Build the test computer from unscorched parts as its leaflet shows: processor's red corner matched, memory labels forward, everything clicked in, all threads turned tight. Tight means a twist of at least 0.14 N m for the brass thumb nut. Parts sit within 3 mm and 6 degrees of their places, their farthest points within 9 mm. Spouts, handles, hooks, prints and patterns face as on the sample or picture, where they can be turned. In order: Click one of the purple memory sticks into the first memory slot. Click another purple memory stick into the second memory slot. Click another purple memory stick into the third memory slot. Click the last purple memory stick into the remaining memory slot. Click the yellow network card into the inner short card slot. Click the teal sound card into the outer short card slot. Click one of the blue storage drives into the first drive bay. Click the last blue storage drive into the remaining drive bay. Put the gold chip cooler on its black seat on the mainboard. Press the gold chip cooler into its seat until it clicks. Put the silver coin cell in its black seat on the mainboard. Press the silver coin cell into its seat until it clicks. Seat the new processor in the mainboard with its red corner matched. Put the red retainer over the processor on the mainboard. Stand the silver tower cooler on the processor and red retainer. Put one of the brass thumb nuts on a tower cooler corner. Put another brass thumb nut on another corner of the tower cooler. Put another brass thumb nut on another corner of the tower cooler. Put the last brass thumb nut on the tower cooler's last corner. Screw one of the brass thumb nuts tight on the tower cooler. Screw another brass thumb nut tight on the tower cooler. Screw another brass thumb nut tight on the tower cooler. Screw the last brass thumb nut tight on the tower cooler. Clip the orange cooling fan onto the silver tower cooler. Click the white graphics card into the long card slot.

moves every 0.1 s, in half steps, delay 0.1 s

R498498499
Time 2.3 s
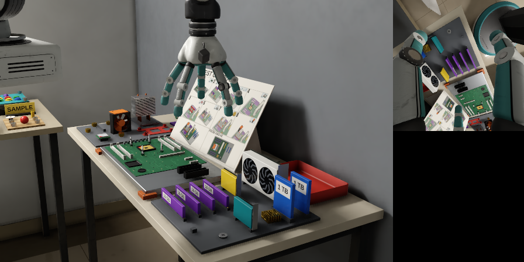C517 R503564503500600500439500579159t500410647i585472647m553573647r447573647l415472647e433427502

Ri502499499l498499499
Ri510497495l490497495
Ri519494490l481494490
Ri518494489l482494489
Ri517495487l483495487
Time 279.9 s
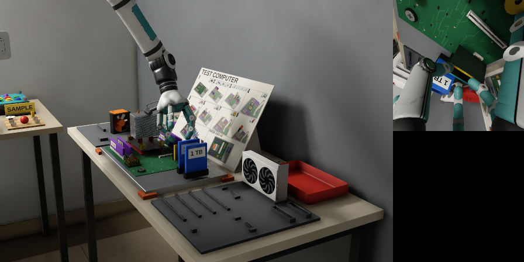C517 R483614600526585454596483523040t500472647i613469631m516522646r483523647l388464630e410479610

R465500441i500497499
R491500456i499490499
R521498491i500489497
R527498508i500496499
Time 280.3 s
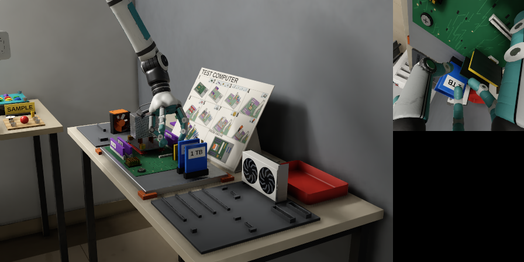C517 R482614593526585454596483523040t500472647i613464629m516522646r483523647l388464630e410477606

Ri500499500
Ri503500498
Ri502500498
hold
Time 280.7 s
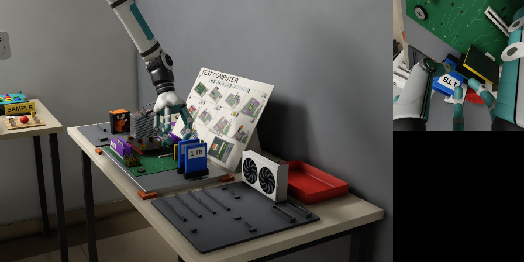C517 R484615594526585454596484524040t500472647i612463629m516522646r483523647l388464630e411478606

hold
R516498525
R524498548i503499497
R493498534
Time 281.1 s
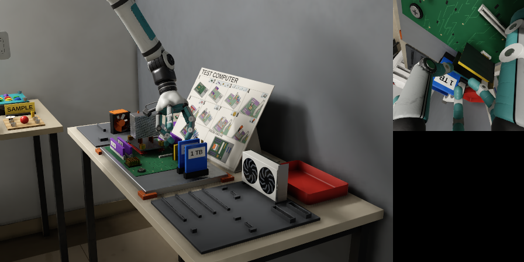C517 R487615599526585454596483524040t500472647i611464631m516522646r483523647l388464630e411481609

R457498500
R454496465
R467500442i501496498
R497500454
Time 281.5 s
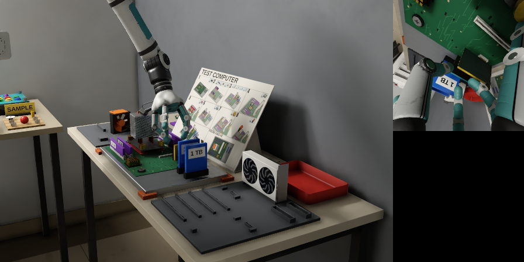C517 R480615594526584453596482521040t500472647i611470632m516522646r483523647l388464630e410476607

R534498490i502492496
R543498532i503496496
R526500555
R487498538i504499496
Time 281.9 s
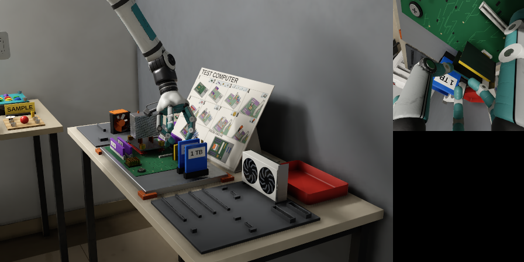C517 R487615597526585454596483523040t500472647i610464632m516522646r483523647l388464630e411480607

R454498502
R454496465
R467500442i502496497
R499500452i500488497
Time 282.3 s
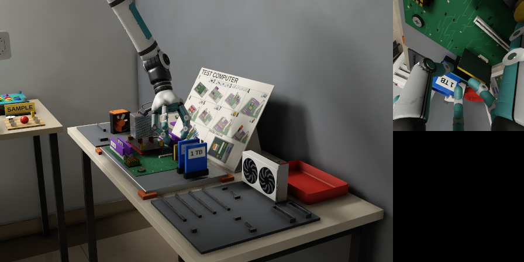C517 R480615594526584453596482521040t500472647i610470633m516522646r483523647l388464630e410476607

R536498490i502492496
R543498532i503497496
R524500554
R487498538
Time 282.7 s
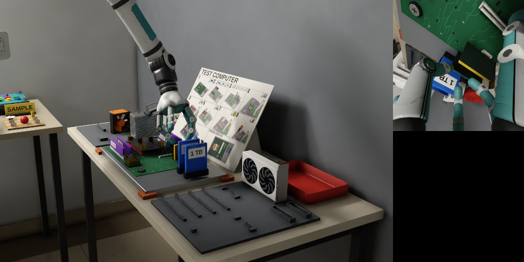C517 R487615599526585454596484523040t500472647i609464633m516522646r483523647l388464630e411481609

R456496502
R454496465
R467500442i504495496
R500500455i504490494
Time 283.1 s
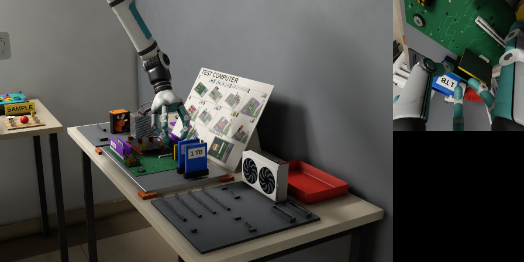C517 R480615594526584453596483522040t500472647i609468634m516522646r483523647l388464630e410476607

R540496492i505495494
R543500532i502498497
R524500554
R487498538
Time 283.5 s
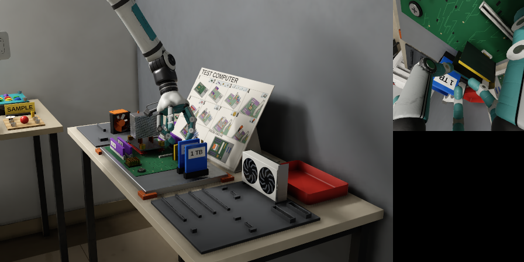C517 R487615599526585454596484523040t500472647i612463629m516522646r483523647l388464630e411481609

R454496502
R454496465
R466500444i501496499
R497502454i499491500
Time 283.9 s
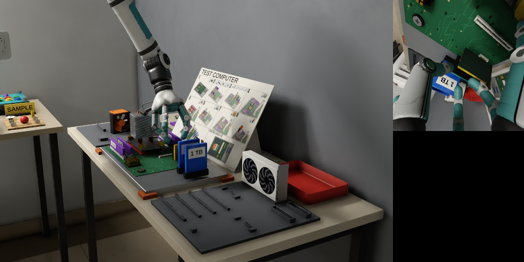C517 R482614596527584453596481521040t500472647i612475631m516522646r483523647l388464630e410477609

R534498490i501491498
R543498532i500497499
R526500555
R487498538
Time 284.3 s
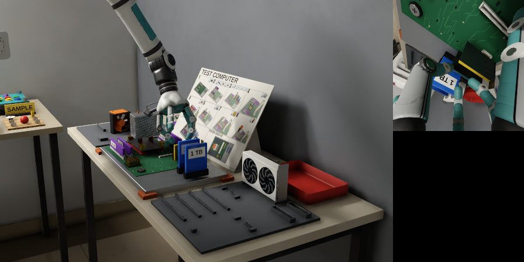C517 R487615599526585454596484523040t500472647i611464631m516522646r483523647l388464630e411481609

R454498502i503499497
R454496465i502499498
R467498442i500496499
R499500452i497489500
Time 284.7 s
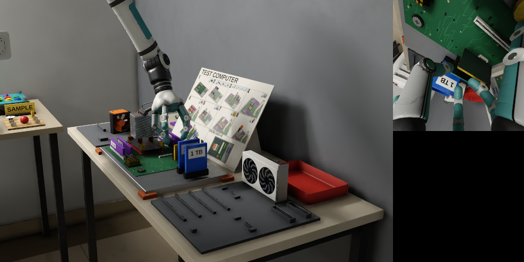C517 R480615594526584453596482521040t500472647i610470633m516522646r483523647l388464630e410476607

R536498490i502492496
R543498532i503497496
R524500554i504499496
R487498538i503500498
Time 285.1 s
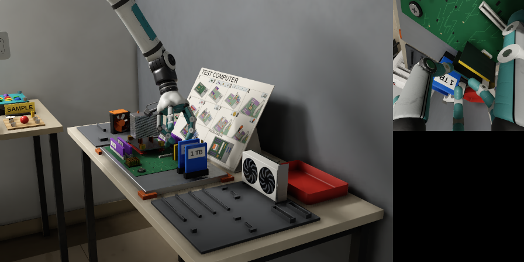C517 R487615599526585454596484523040t500472647i608464633m516522646r483523647l388464630e411481609

R454498502
R454496465i504499496
R466498444i505495495
R493500458i500488497
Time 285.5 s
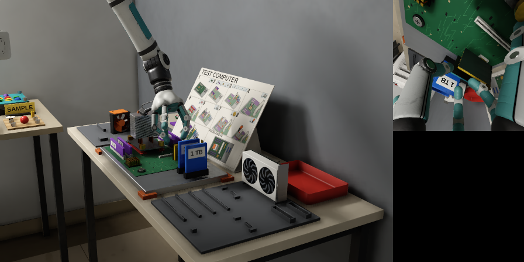C517 R481614596526584453596482522040t500472647i610473634m516522646r483523647l388464630e410477609

R526498493i503494496
R528500506i501498499
hold
hold
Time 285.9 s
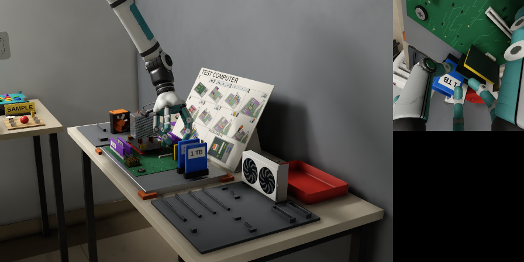C517 R484615594526585454596484523040t500472647i613463629m516522646r483523647l388464630e411478606

hold
hold
R516498525
R524498548
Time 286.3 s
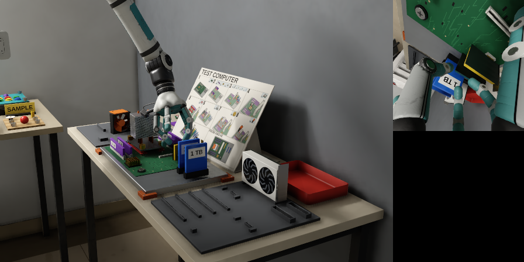C517 R485615596526585454596483524040t500472647i613463629m516522646r483523647l388464630e411479607

R493498534
R457498500
R454496465
R464498443i499497500
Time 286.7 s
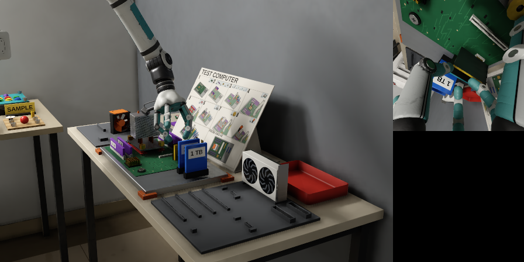C517 R483614599527585454596482522040t500472647i613472631m516522646r483523647l388464630e410479610

R497500454i499490499
R536498490i501492497
R545500533i501497498
R525502553
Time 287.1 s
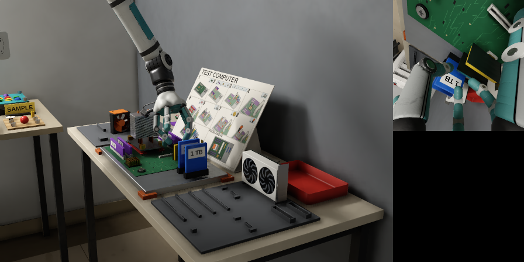C517 R486615595526585454596483523040t500472647i611464631m516522646r483523647l388464630e411480607

R490498532i502499498
R460496499i504499496
R459496480
R468498472i503496497
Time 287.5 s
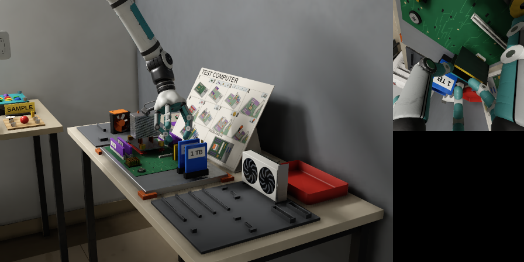C517 R482614598527584454596482522040t500472647i612473632m516522646r483523647l388464630e410478609

R474500473i502493497
R482500480i502491496
R493498491i502493497
Ri502495497
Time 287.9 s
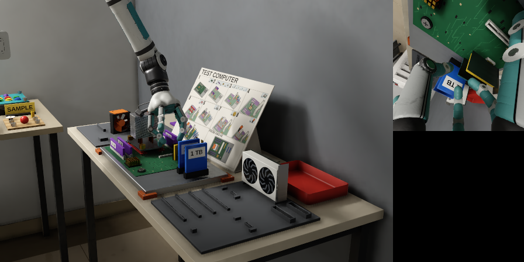C517 R479614594526585454596483523040t500472647i611464631m516522646r483523647l388464630e409476607

Ri502498498
Ri501501499
R499498497
R500498489
R507500481
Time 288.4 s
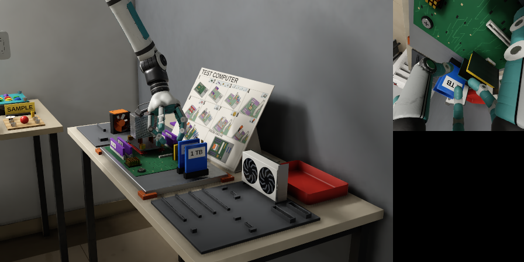C517 R479615594526585454596484524040t500472647i612463629m516522646r483523647l388464630e410476607

R524500488
R538498506
R536498535
R521498556
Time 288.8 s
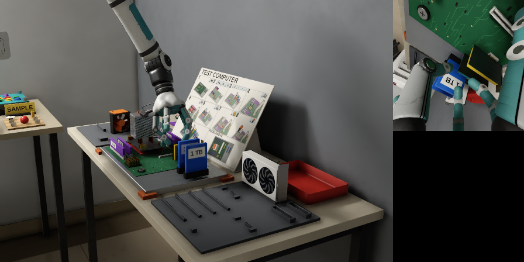C517 R486615594526585454596484523040t500472647i613464629m516522646r483523647l388464630e411480607

R485498537
R454498502
R454496465
R467500442i501496499
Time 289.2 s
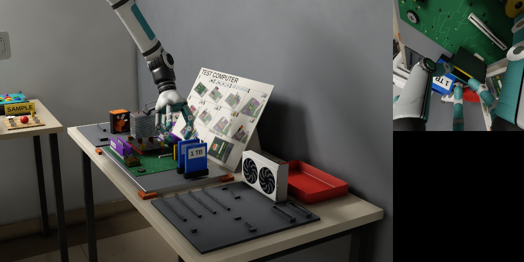C517 R483615599527585454596482522040t500472647i613472630m516522646r483523647l388464630e410477609

R498500454i499490500
R532500489i500490498
R542498531i499497500
R525500553
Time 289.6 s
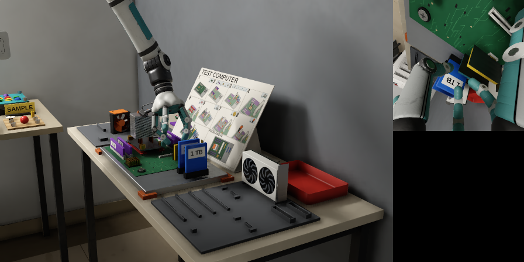C517 R485615593526585454596483523040t500472647i613463629m516522646r483523647l388464630e411480607

R490498532
R460498499
R459496480
R468500472i501496498
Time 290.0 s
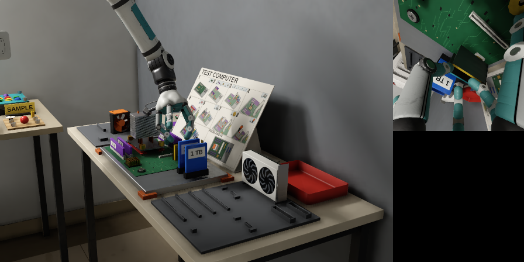C517 R484615599526585454596483523040t500472647i612468631m516522646r483523647l388464630e410479609

R474500473i501490497
R477500476i499486498
R482498480i498483498
Ri497482498
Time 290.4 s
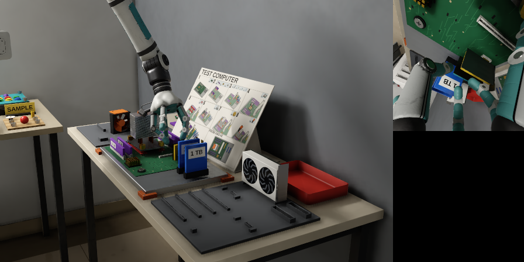C517 R481615596527584453596480519040t500472647i617476628m516522646r483523647l388464630e410477608

Ri497481498
Ri495480499
Ri497479497
R485500488i496479497
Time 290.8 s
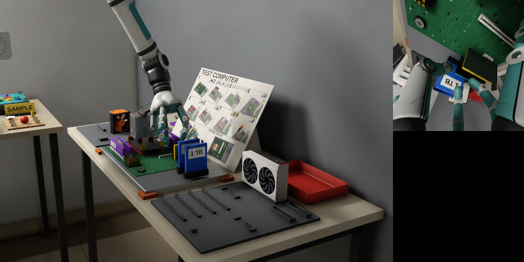C517 R481614596527584453596479517040t500472647i616473629m516522646r483523647l388464630e410476608

R496500481i496478497
R509500478i497478496
R521500485i494481498
R537498504i499502501
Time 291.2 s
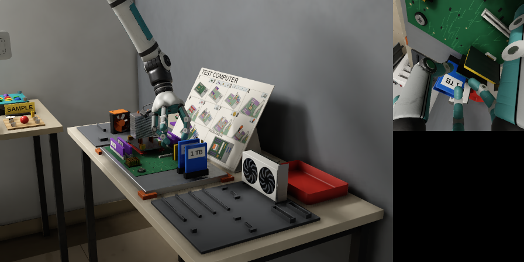C517 R483615593526584453596482520040t500472647i612452626m516522646r483523647l388464630e411478606

R527500513i501510503
R513498511i502511502
R502486505
R497474501i501503501
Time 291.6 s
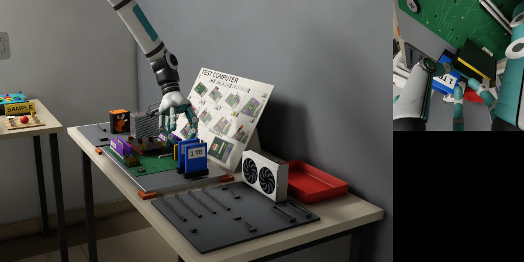C517 R488615595526585453596484523040t500472647i612460628m516522646r483523647l388464630e411481606

R498468499
R498470499
R498480499
hold
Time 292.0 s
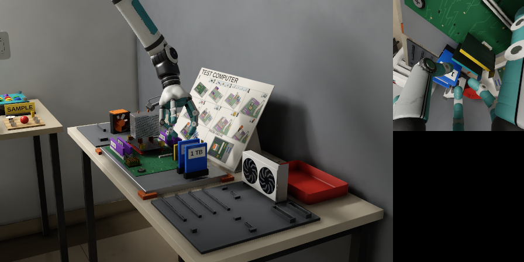C517 R488609595526585454596483524040t500472647i613463629m516522646r483523647l388464630e410476606

hold
Rt500487500i500500499m508511500r506492499l496498495
Rt500470501i491503507m510513501r508489498l504501504
Rt500461502i479507515m510514501r513483489l516505512
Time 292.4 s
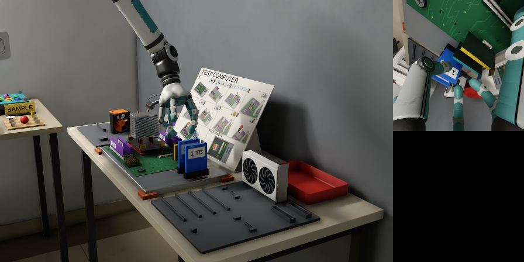C517 R488608595526585454596483524051t500458647i610464631m522530647r487517646l389464631e410476606

Rt500471501i479507514m511515501r513483488l514505511
Rt500481500i484506510m511515500r512484487l511504508
Rt500486499i492503504m509512499r511486484l503501502
Rt500488499m505507499r510486483
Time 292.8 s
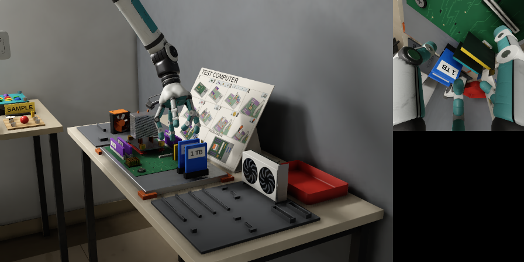C517 R488608595526585454596483524076t500425649i589471645m534546647r503497631l406469644e410476606

Rt500489498r509488482l501500500
Rt500490498r507489481
Rt500491498r505493485l499500499
Rt500492498r502497488l495499497
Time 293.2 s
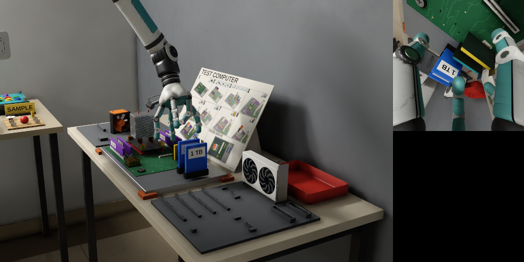C517 R488608595526585454596483524099t500410646i588471645m536549647r512483608l411471646e410476606

Rr501499491
R498496499r500500492
R498482499t500501500r500501492
R498464499r499501494
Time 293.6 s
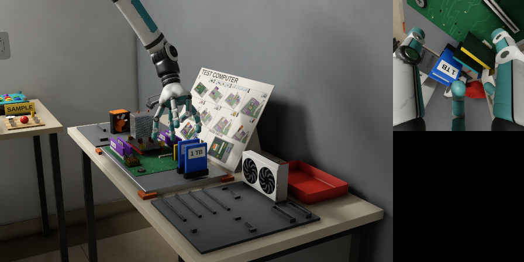C517 R488608595526585454596484524102t500406645i588471645m536549647r513482599l408470645e410476606

R494436504r499500496
R485414516502502501500r500500498
R471414540507506503500
R454430564511510504500
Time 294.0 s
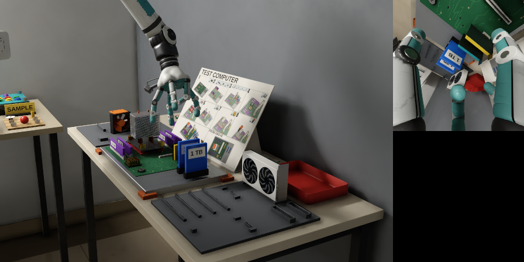C517 R485591600525586456596483521101t500407645i588471645m536549647r512483593l408470645e403462607

R440462582514512503500
R431490593514512503500
R430506597515514506500
R430510597517514507500
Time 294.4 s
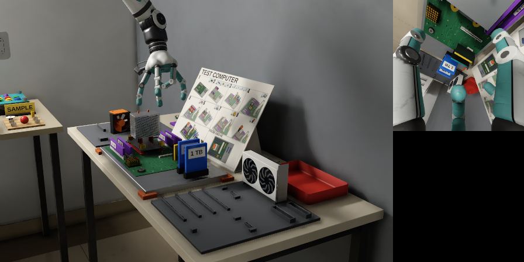C517 R471587620519591463598484511101t500407645i588471645m536549647r513483593l408470645e396455614

R428512596517514507500
R428512596517514505500
R430512597517512505500
R430510597517512507500
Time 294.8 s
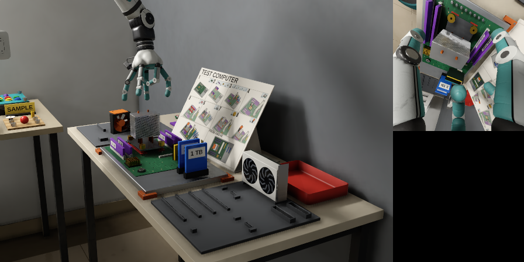C517 R455589642512595473599487499101t500407645i588471645m536549647r513483593l408470645e390454622

R430510597517514507500
R430512597517514505500
R430512597517514505500
R431512595517514505500
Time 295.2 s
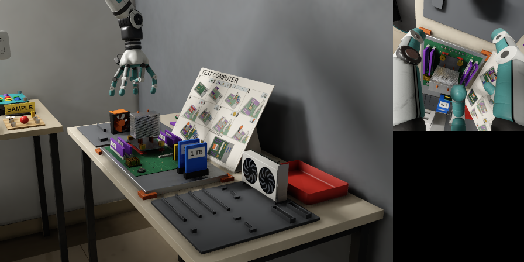C517 R441592662507598482599491489101t500407645i588471645m536549647r513483593l408470645e386454629

R433514596517512505500
R434518592517512507500
R439534584515512506500
R449552570514510503500l497499498
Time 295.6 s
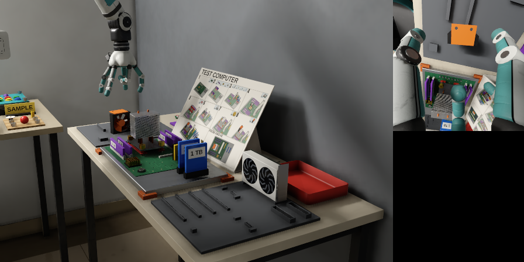C517 R425597686502600494597497477101t500407645i588471645m536549647r513483593l408470645e379458639

R463572550510506502500
R478584530507504503500
R490586513
R497580501
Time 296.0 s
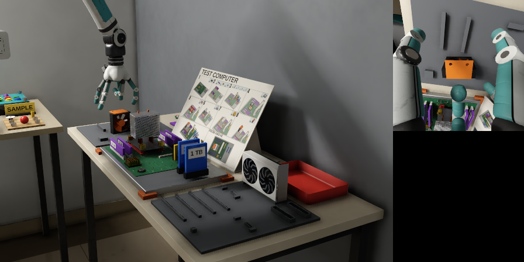C517 R419615695500600499596500473101t500407645i588471645m536549647r513483593l409471645e380471647

R499560497
R499540497
R500518496
R500504496
